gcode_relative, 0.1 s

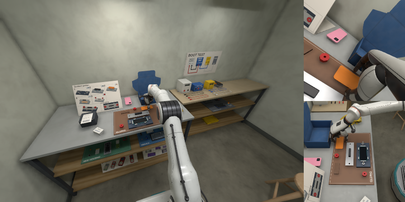R 880 -33 36, -1 0 -100, 100 7 -1, 44, tips 22 21 177, 21 111 178, 9 62 105, -14 57 94, -30 55 85. Camera 29 134 677, 81 -21 -55, -25 -97 0

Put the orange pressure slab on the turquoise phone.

G91 G1 X0.0 Y-0.9 Z-2.4 A0.0 B0.0 C0.0 S43.7
